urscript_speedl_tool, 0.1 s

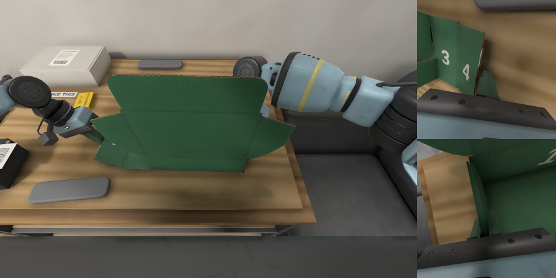R 100 449 294, -2 90 -44, -100 -1 3, 9. L -324 461 314, 40 92 -1, -92 40 2, 0. Base. Head 0 55. Camera 1292, 0 82 58, 100 0 0

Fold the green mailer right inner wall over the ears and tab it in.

speedl(in_tool([0.000, 0.000, 0.000, 0.00, 0.00, 0.00]), a=5) # right
rq_move(255) # right
speedl(in_tool([-0.005, -0.113, 0.056, 0.00, 0.00, 0.00]), a=5) # left
rq_move(255) # left
set_base([0.000, 0.000, 0.00])
set_head([0.00, 0.00])
